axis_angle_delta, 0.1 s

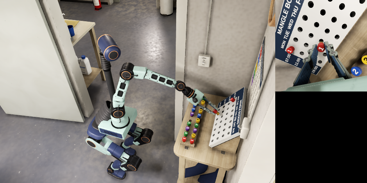R 696 122 907, 82 0 -57, -40 -71 -58, 24. Base. Camera 748 -1003 2115, -34 65 -68, 92 38 -10

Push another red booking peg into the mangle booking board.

position: 0.3 0.0 -0.3; rotation: -0.57 0.81 0.15 0.1; gripper: 0.0
base: 0.0 0.0 0.0
